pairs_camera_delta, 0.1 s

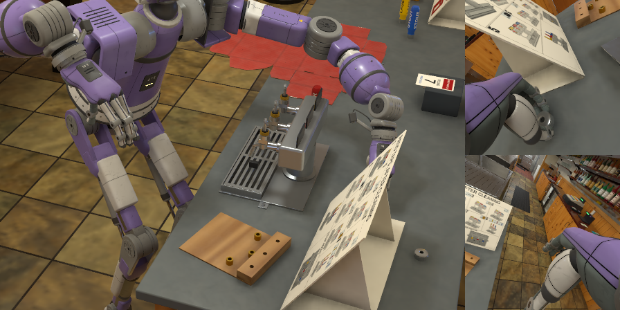R -228 -51 1459, 9 84 53, 76 28 -58, 96, tips 15 -12 123, 21 106 124, 4 106 125, -13 107 122. L 360 96 2002, -4 82 56, 9 -56 82, 24, tips 15 -26 124, 24 -64 125, 6 -66 125, -10 -40 62. Base. Camera 1212, 4 -83 -56

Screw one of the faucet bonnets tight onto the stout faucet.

L: position x=+0 y=-13 z=-9 grip=-15 thumb thumb_x=+2 thumb_y=-20 thumb_z=-6 index index_x=-2 index_y=+10 index_z=-3 middle middle_x=+0 middle_y=+10 middle_z=-4 ring ring_x=+0 ring_y=+0 ring_z=-3 | base forward=+0 left=+0 turn_left=+0.0
